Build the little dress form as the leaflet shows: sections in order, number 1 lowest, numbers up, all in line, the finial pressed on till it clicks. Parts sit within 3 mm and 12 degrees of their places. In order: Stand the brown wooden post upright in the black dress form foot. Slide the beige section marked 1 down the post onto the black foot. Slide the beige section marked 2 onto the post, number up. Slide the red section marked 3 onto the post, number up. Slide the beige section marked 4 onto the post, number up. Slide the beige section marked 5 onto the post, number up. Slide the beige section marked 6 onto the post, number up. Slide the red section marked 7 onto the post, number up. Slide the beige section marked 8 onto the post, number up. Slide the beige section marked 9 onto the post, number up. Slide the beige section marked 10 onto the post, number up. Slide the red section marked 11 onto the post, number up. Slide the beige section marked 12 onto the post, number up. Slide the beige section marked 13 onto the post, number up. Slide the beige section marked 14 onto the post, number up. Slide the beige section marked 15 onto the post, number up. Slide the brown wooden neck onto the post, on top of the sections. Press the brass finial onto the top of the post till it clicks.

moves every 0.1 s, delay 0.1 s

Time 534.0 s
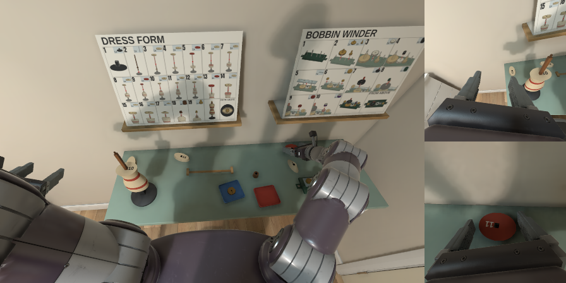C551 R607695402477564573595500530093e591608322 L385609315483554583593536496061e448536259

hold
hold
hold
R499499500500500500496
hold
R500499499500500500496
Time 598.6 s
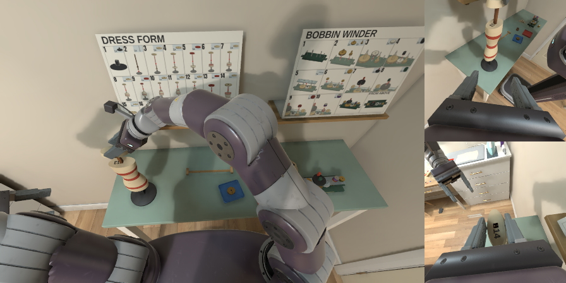C551 R418614337420560492490500600041e510551298 L381633300566560545556499417071e396555267

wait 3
R502500499501501500500
R502501499
R501502499
R501502499
R501501499 L501499499
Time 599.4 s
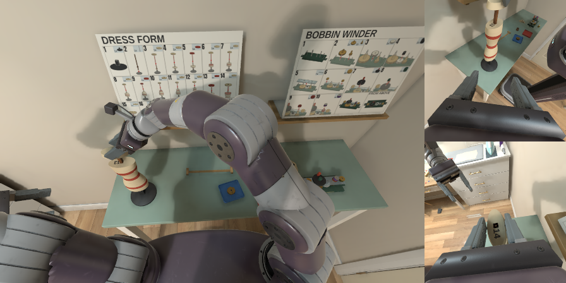C551 R418615336420560493491500600041e510551297 L381633300566560545556499417071e396555267

R501501499
hold
hold
hold
R502508500
R502517500
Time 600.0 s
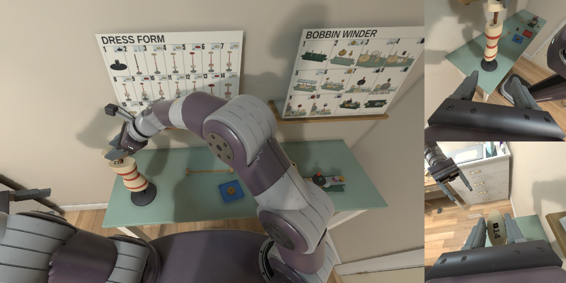C551 R418616336420560493491499600041e509552298 L381633300566560545556499417071e396555267

R502524500
R501526500
R501519499
R502508499500499500500
R502502499
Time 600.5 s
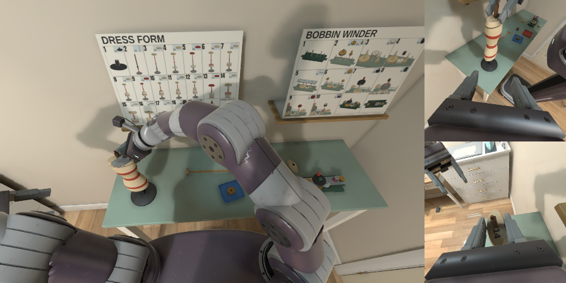C551 R418628337420560493491500600041e507556300 L381633300566560544556499417071e396555266

hold
R501501499
hold
R501499500500500500500
hold
hold
